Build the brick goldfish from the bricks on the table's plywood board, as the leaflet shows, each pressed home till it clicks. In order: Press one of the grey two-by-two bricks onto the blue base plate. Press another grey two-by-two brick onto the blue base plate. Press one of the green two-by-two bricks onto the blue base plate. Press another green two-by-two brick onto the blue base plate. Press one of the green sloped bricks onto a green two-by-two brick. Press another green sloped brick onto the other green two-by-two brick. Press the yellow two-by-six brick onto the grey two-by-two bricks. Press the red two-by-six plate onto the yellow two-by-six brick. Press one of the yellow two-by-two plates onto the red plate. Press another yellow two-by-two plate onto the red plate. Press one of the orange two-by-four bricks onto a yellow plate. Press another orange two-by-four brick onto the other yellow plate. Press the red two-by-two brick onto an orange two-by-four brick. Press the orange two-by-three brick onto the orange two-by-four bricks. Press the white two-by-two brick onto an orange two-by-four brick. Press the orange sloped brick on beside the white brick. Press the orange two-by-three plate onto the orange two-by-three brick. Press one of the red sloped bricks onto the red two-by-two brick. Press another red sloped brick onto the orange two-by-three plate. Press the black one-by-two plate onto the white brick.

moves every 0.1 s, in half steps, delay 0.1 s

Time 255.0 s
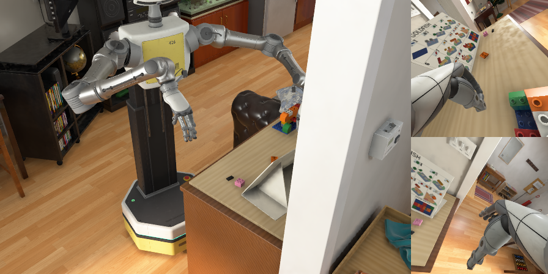C534 R481704571500600500554500416104t509490633i525612635m507613635r489613631e383680590 L614780675499600500536501593000t518457623i520444624m507453574r489456566e585707772

L497522501i501503498
L496508503
hold
Lt500498499
hold
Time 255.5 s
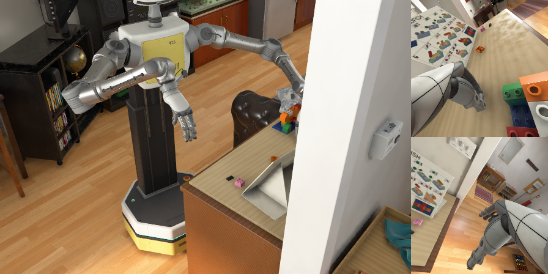C534 R481704571500600500554500416104t509490633i525612635m507613635r489613631e383680590 L614787675500600500536500593000t518457623i520444624m507453574r489456566e584711771

Li500502499
hold
L495496497
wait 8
Lt500499499i501500500
Lt498507506i498488508
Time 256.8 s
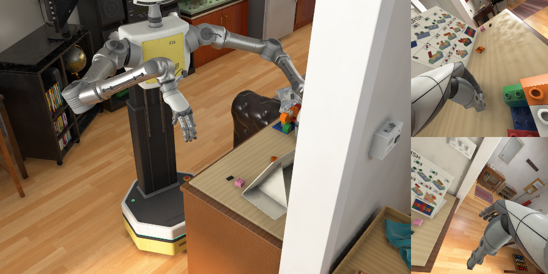C534 R481705570500600500554500416104t509490633i525612635m507613635r489613631e383680590 L614787675500600500536500593000t518457622i520444624m507453574r489456566e584711771

Lt494527513i496467514m500500502r500500501
Lt492542512i496455510r500501503
Lt493538505i499461501m500500506r500501505
Lt496527497
Lt498515496i501490497
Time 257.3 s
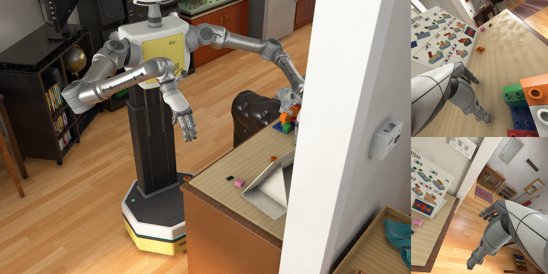C534 R481705571500600500554500416104t509490633i525612635m507613635r489613631e383680590 L614787675500600500536500593060t510500636i516394636m507453579r489457570e584711771

Lt499508498r500500501
Li500497499
L496494500t501494501i499502500
L496488500502498501500t501489501i499505500
L493482497501492503500t502488501i500508500
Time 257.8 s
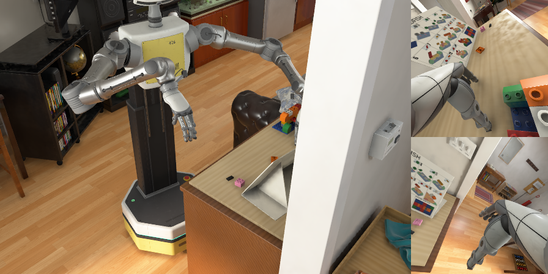C534 R481705571500600500554500416104t509490633i525612635m507613635r489613631e383680590 L613786675500600500535500594067t509507634i516394636m507453580r489457571e584711771

L487476490501484507500t502489500i500505499
L477476478502476510500t502490500i500504498
L465482466503468512500t502490500i500505499
L457488455503460517500t502490500i500507500
L454494447501454521500t502490500i500509500
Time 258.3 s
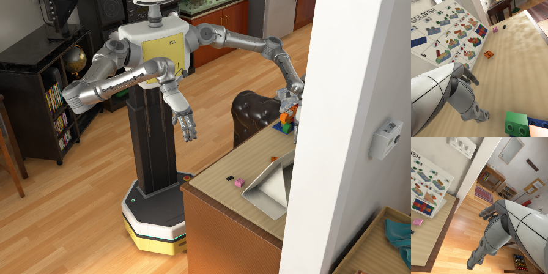C534 R481705571500600500554500416104t509490633i525612635m507613635r489613631e383680590 L607782669491600502514500599044t512489634i516404635m507453580r489457571e585709771

L457496446499448522500t500497500i500510500
L463498452495442524500t500498500i500505500
L469496459493440525500t500499500i500505500
L475494464490440522500t500499500
L480494468488442521500t500499500i500503500
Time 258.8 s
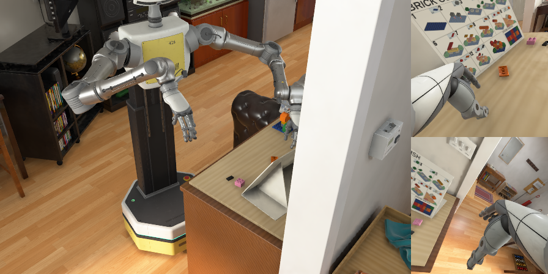C534 R481705570500600500554500416104t509490633i525612635m507613635r489613631e383680590 L597780655470595489463499593032t513482634i516416635m507453580r489457571e583715769

L479492470485442522500i500503500
L477488474483440518500t500494499i501508499m500500498r500500498
L474484476481440517500t500499500i500499500m500501500r499500500
L468478478480440515500i500497500r500500501
L458470480479440512500m500500501r500500501
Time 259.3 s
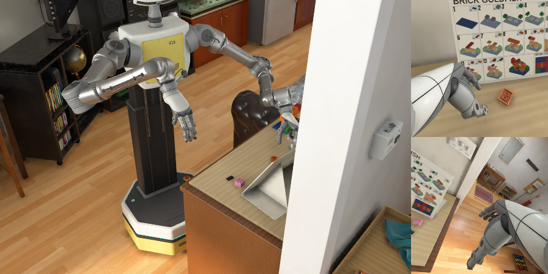C534 R481705570500600500554500416104t509490633i525612635m507613635r489613631e383680590 L591777646468585458420500560027t514479634i517420635m507453580r489457571e572736771

L451468481478442509500
L449474482479446508500
L455488488482456505500
L469512494488468503500
L485526499493480501500e452532484
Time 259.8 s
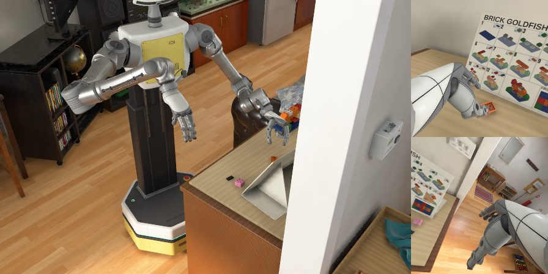C534 R480705570500600500554500416104t509490633i525612635m507613635r489613631e383680590 L581770641486573433402500520029t513481634i516417635m507453580r489457571e548762763

L495526502
L499520502
L501510503
hold
hold
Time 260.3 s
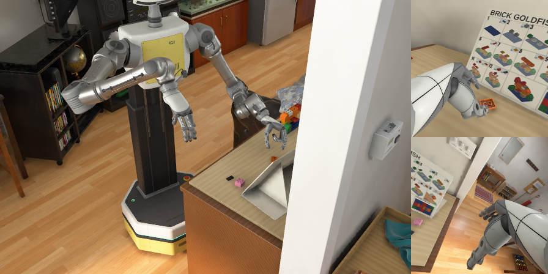C534 R481705570500600500554500416104t509490633i525612635m507613635r489613631e384680590 L580775640492571430401499511029t513481634i516417635m507453580r489457571e541767761

hold
L499500502
hold
L497510496498500499500
L495524491
L493534481
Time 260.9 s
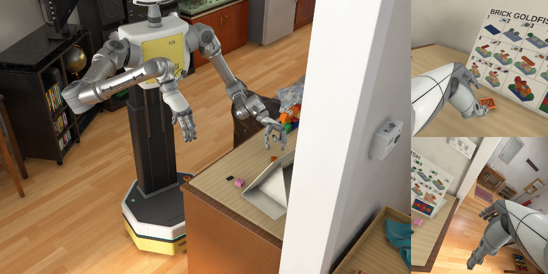C534 R481705570500600500554500416104t509490633i525612635m507613635r489613631e383680590 L579777639492571430401500511029t513481634i516417635m507453580r489457571e540767761

L492538474
L494534475
L496526480
L496516489
L497508496e503500493
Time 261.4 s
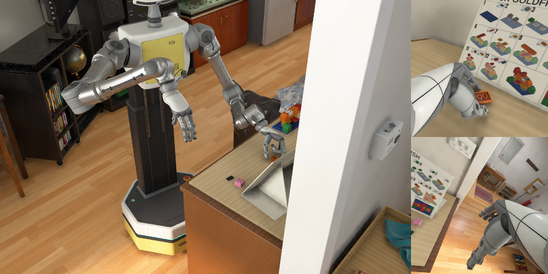C534 R481705570500600500554500416104t509490633i525612635m507613635r489613631e383680590 L578786633492571430401500511029t513481634i516417635m507453580r489457571e536770756

L500504500
hold
L502504501501500498500
Lt500498500i499501500
Lt501495500i500504500
Li500505500
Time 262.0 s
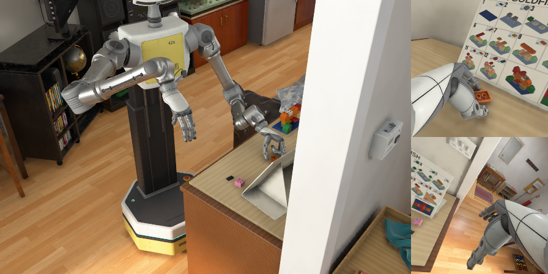C534 R480705570500600500554500416104t509490633i525612635m507613635r489613631e384680590 L578787633492570429401500511029t513481634i516417635m507453580r489457571e536770756

Li500505500
Lt501495500i500504500
Li500504500
Lt501495500i500505500
Lt501495500
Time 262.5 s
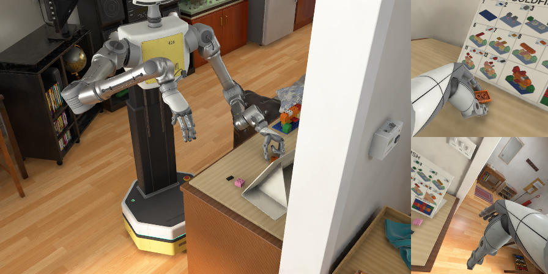C534 R480705570500600500554500416104t509490633i525612635m507613635r489613631e384680590 L578787633492570429401500511023t514478634i516424635m507453580r489457571e536770755

Lt501494500i500505500
Lt501494500i500505500
Lt501494500i500505500
Lt500497500i500501500
Lt501491498i501506498m500500499r500500499
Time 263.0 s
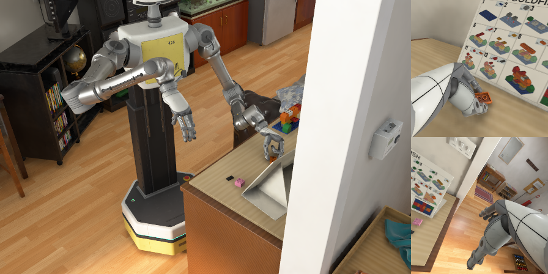C534 R480705570500600500554500416104t509490633i525612635m507613635r489613631e384680590 L578787633492570429401500511018t514476635i516430636m507453580r489457571e536770755

Lt502484496i502513496m500500496r500500497
Lt502480495i503516495r500500497
Lt501481495m500500496r500500497
Lt502481495i502516495m500500497r500500497
Lt501481496m500500497r500500497
Lt501482496i501517495m500500497r500500497
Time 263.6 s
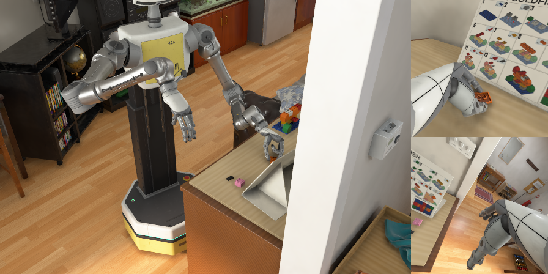C534 R480705570500600500554500416104t509490633i525612635m507613635r489613631e384680590 L578787632492570429401500511015t515473634i518431635m507453575r489457567e536770755

L501502503t502482496m500500497r500499497
L501496503t501482495m500500497r500499497
L501486503t502482495m500500497r500499497
L501470503t502482495i503517494m500500497r500499498
L499458502t501487497i502513496m500499498
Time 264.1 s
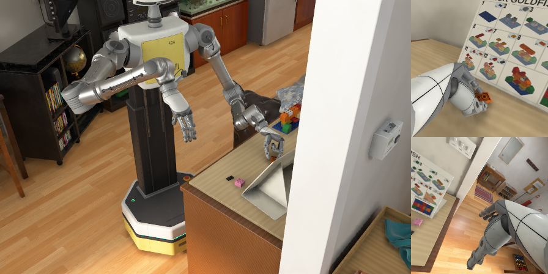C534 R481705570500600500554500416104t509490633i525612635m507613635r489613631e384680590 L578785633492571430401500511010t515470633i517435635m507453570r489455562e536770755

L499462502514508498500t500493499i501508498m500499498r500498499
L498474499529518496500t500495500i501507498
L500484496541526493500t500494499i502510497e585446469
L500488496547532489500t500491498i502511496
L500488496552534484500t501489497i502512496
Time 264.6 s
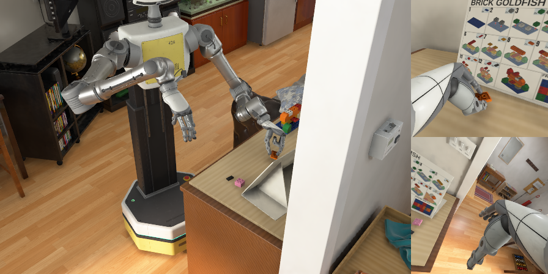C534 R480705570500600500554500416104t509490633i525612635m507613635r489613631e383680590 L578779632488582445403501522011t515470634i517434635m507452567r489453560e549763751

L495488496551534482500t501487497i502514495
L494488495550534477500t501486496i502516494
L494488495550534475500t501485496
L494490495547534471500t501485496
L491494496545534470500t501485496
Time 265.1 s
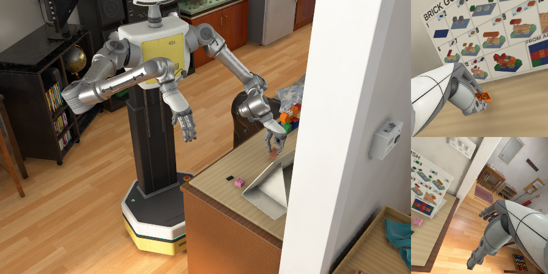C534 R481705570500600500554500416104t509490633i525612635m507613635r489613631e383680590 L577777633494599487413501550010t515469634i517434635m507452567r489453560e565748737

L490494498542534467500t501485496e521456446
L488494497539534463500t501485496i503517494e517460450
L488496497536534462500t501485496
L487498499534534461500t501485496
L488500501530532459500t500491498i502512496
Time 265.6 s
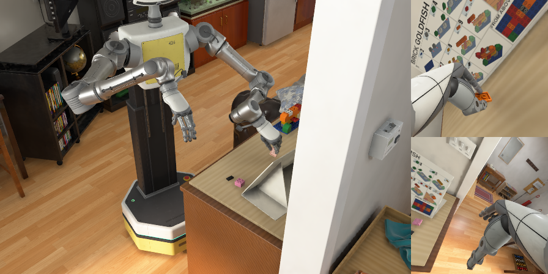C534 R480705570500600500554500416104t509490633i525612635m507613635r489613631e383680590 L576776633532591526436501577010t515469634i517434635m507452567r489453560e570737725

L490502502525530461500t500495499i501508498
L492518503517520473500t500495499m500500501
L496538505509510486500t500495499
L498538504t500495499i501508497e493508497
L498528504t500495499
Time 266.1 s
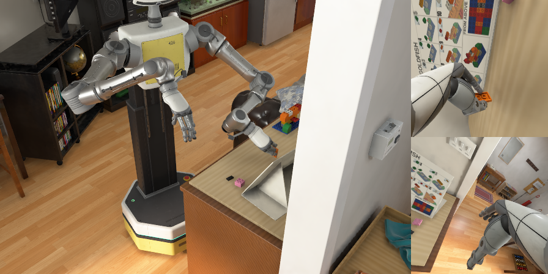C534 R480705570500600500554500416104t509490633i525612635m507613635r489613631e383680590 L576779633563571532455500589011t515470634i517434636m507452568r489453560e569736720

L499514502t500494499
Lt500494499i501507498
Lt500493498r500501501
Lt500493498
Lt500494499
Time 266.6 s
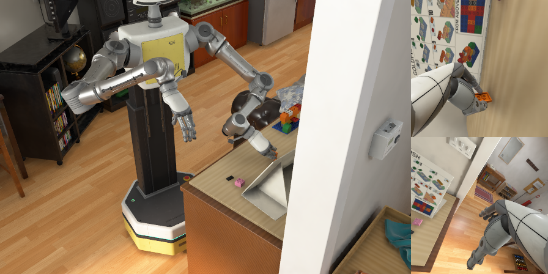C534 R480705570500600500554500416104t509490633i525612635m507613635r489613631e383680590 L576783633563571532455500589011t515470634i517434635m507452568r489453561e568736720

Lt499494499
L501498503t499494499
L503500504t499494499
Lt499494499
Lt500493499
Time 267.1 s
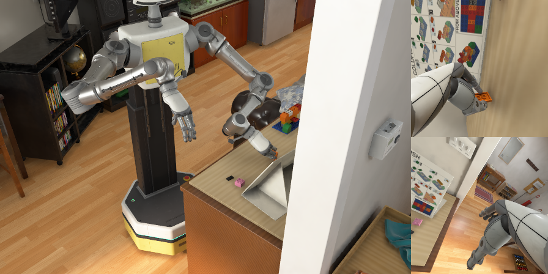C534 R480705570500600500554500416104t509490633i525612635m507613635r489613631e383680590 L576783633563571532455500589011t515470634i517434635m507452568r489454561e568736720

Lt500493498
Lt500493498
L499500502501500498500t500496499i501504499
Lt500500501i500501500
Lt500501500i500499500
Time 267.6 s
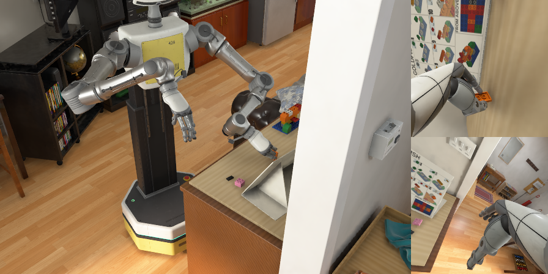C534 R480705570500600500554500416104t509490633i525612635m507613635r489613631e383680590 L576783633563571532455500589011t515470634i517434635m507452568r489454561e568736720

L501498503t500501500
Li500499500
Lt500501500i500498500
Lt500502500i500495500m500501503r500501503
Lt499504500i499492500m500502505r500501506
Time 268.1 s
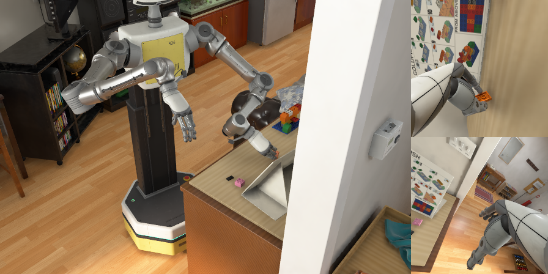C534 R481705570500600500554500416104t509490633i525612635m507613635r489613631e383680590 L576783633563571532455500589014t515472634i517432635m507452568r489454561e568736720

Lm499501507r500501506
Lt500501500m499500507r500501506
Li500499500m500500506r500501504
Lm500500502
L497496501t500502500i500498500m500500502r500500501
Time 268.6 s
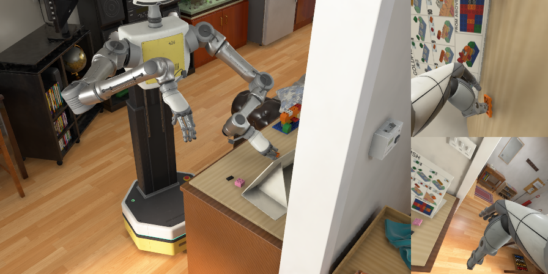C534 R480705570500600500554500416104t509490633i525612635m507613635r489613631e383680590 L576783633563571532455500589020t514475634i516424635m507453578r489456570e568736720

L497494501t499504500i500496500r500500501
L494488499t500502500i500497500m500499502
L485474495t499504500i500496500
L477464492
L475458488
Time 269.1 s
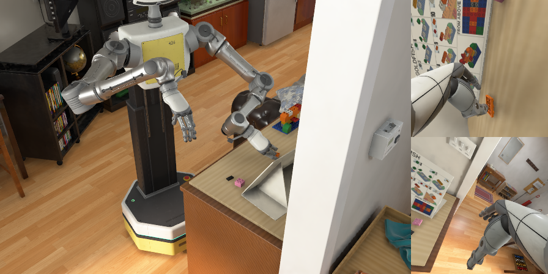C534 R481705570500600500554500416104t509490633i525612635m507613635r489613631e383680590 L574781633563571532455500589026t514478634i516420635m507453580r489456571e568736719

L476460489
L481468493500500500500
L488482497
L494490499
L497494501
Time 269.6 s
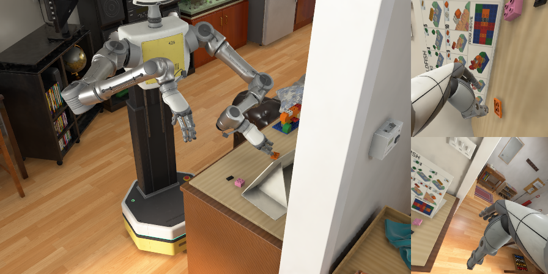C534 R480705570500600500554500416104t509490633i525612635m507613635r489613631e383680590 L569772630563571532455500589029t513481634i516418635m507453580r489456571e567735715

hold
hold
L505502504495492497500
L509508504491480496500e488506488
L515516505495468497500
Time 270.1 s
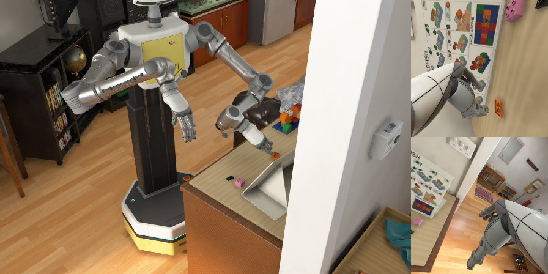C534 R480705570500600500554500416104t509490633i525612635m507613635r489613631e383680590 L569772630563571532453501588029t513481634i516418635m507453580r489456571e567735714

L522520506498458499500
L523522507498452499500
L525524507498450499500
L526522506497452501500e453520458
L523520507500456500500e422546463
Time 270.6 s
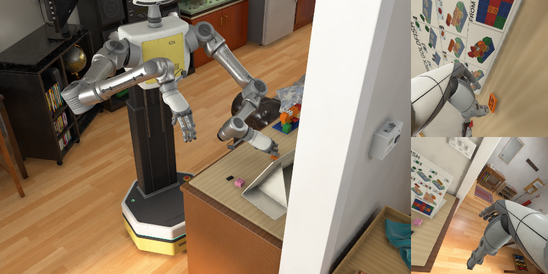C534 R480705570500600500554500416104t509490633i525612635m507613635r489613631e383680590 L574778632547571552423504563029t513481634i516418635m507453580r489456571e558739706

L517524515506468496500e422548472
L509532522515482492500e448528480
L509530519516494490500e472510485
L508526517515500492500
L507514512511502494500
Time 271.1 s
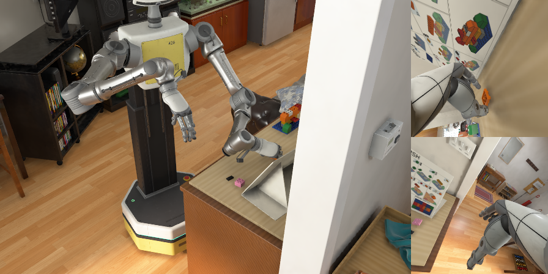C534 R480705570500600500554500416104t509490633i525612635m507613635r489613631e383680590 L578784635534567567409504542029t513481634i516418635m507453580r489456571e544748700

L505504509506500496500
hold
L498500504
hold
hold
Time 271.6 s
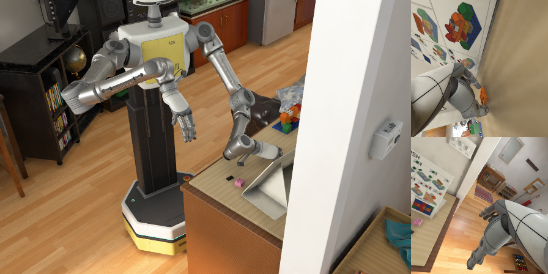C534 R480705570500600500554500416104t509490633i525612635m507613635r489613631e383680590 L579787637536560571409504542029t513481634i516418635m507453580r489456571e543748699

L500500504
L500502504
L498502504
hold
hold
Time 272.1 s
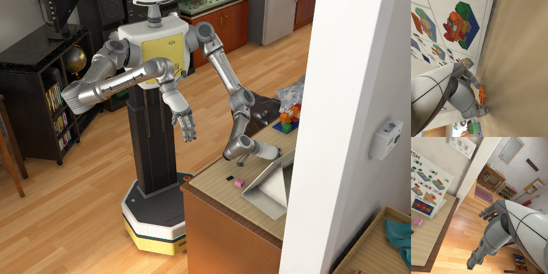C534 R480705570500600500554500416104t509490633i525612635m507613635r489613631e383680590 L579788637536560571409504542029t513481634i516418635m507453580r489456571e543748700

Lt501496500i500502500
Lt501493500i500505500
hold
L501500503t501495500i500505500
L501500503t501495500i500505500
Lt501495500i500505500
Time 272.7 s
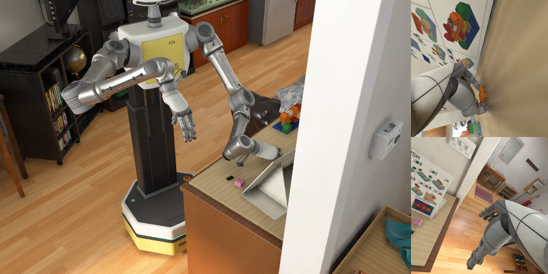C534 R480705570500600500554500416104t509490633i525612635m507613635r489613631e383680590 L579788637536560571409504542021t514475635i516424635m507453580r489456571e543748700

Lt501494500i500505500
Lt501494500i500505500
Lt501497499i500501500
Lt501492498i501506499m500500499r500500499
Lt501486496i501511497m500500496r500500497
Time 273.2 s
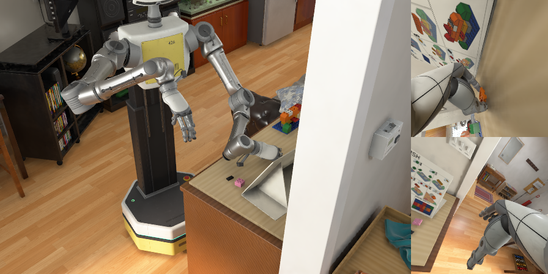C534 R480705570500600500554500416104t509490633i525612635m507613635r489613631e383680590 L579788637536560571409504542017t515473635i516428636m507453580r489456571e543748699

Lt502483496i502515496
Lt502484496m500500497r500500497
Lt501483496i502515496m500500497r500500497
Lt502483496m500500497r500500497
Lt502483496m500500497r500500497
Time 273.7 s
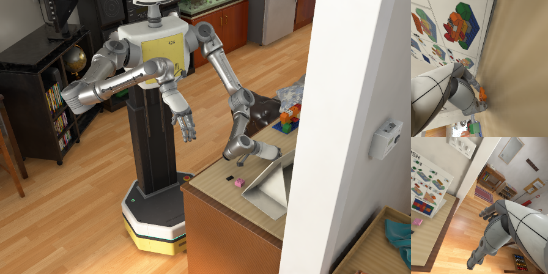C534 R480705570500600500554500416104t509490633i525612635m507613635r489613631e383680590 L579788637536560571409504542015t515472634i517429636m507452575r489456567e543748699

Lt502483496i502514496m500500497r500499497
Lt502483496m500500497r500499497
L501494503t502483496m500500497r500499497
L500488504t502483496m500500497e491506500
L498480504495500502500t501486496i501512496m500499497r500499498e485514504
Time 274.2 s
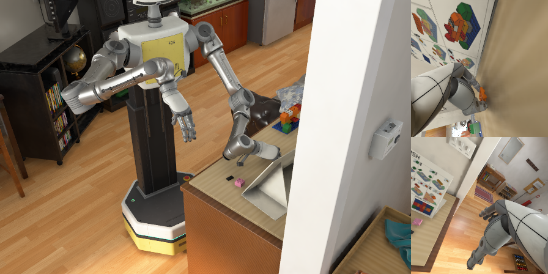C534 R480705570500600500554500416104t509490633i525612635m507613635r489613631e383680590 L579787637536560571409504542014t515471635i517429636m507452570r489455562e543748699

L497476505487498505500t501488497i501511497e487516509
L498474508478496509500t501489497i501510497r500498499e493514514
L498472508473494511500t501488497i502512497e498514519
L498472510465492514500t501486497i502513497
L498472510458490518500t501485496i502515496
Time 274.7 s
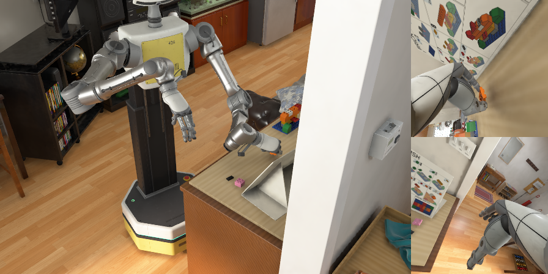C534 R480705570500600500554500416104t509490633i525612635m507613635r489613631e383680590 L578781638528576559408504538015t515471634i516428635m507451568r489453560e541753704

L497474512451490519500t501484496i502516496
L493480514447490519500t501485496
L492484516442488519500t501485496
L492488516440488518500t500487497i502513496
L492494516439488518500t500485497i502515496
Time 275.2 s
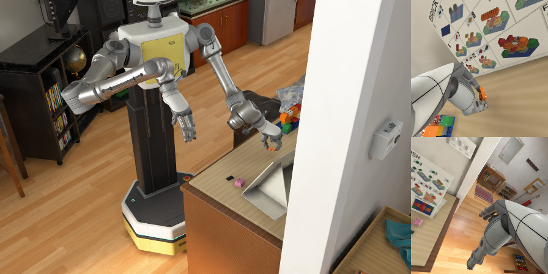C534 R480705570500600500554500416104t509490633i525612635m507613635r489613631e383680590 L576776639508598516404503527015t515471634i516428636m507451568r489453560e539761717

L491498515437488517500t501485496e459542569
L491500515438488515500t501484496e452540574
L490504517438488515500t501484496e440540576
L490508517437488512500t501485496i503516495e450534587
L489510515438488509500t500485496e457526592
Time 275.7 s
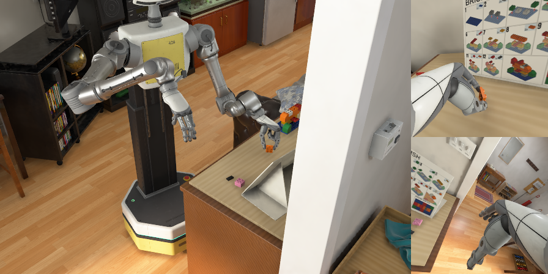C534 R480705570500600500554500416104t509490633i525612635m507613635r489613631e383680590 L573776640495593464401500516015t515471634i516428636m507451568r489453560e526772736

L489514515443488508500t500485496e448520582
L490518513446490508500t500484496i502515496e451514576
L489518510449492505500t500484496e456510565
L489516508456492504500t500484496e464506554
L490516506463494503500t500484496e471502537
